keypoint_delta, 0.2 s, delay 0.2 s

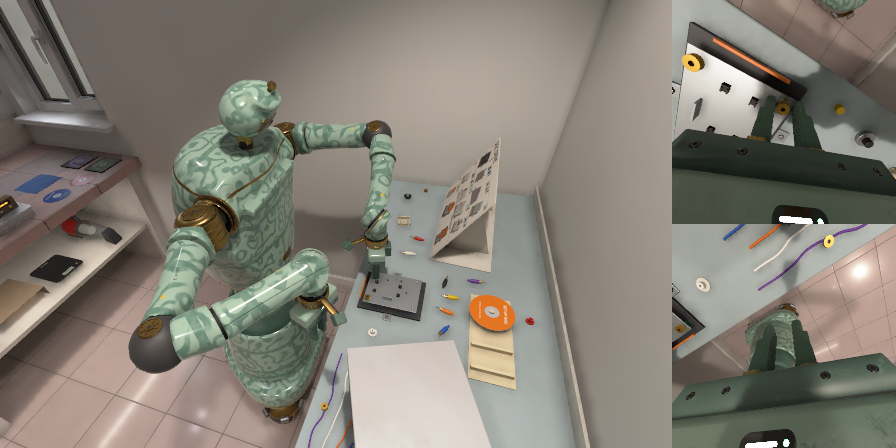R -81 723 493, -1 100 0, -59 0 -81, 21. L 79 820 768, 1 100 0, 1 0 100, 23. Base. Camera 857, -3 63 78, 100 5 0

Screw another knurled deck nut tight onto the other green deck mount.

R500500500 L500500500490500488510499511
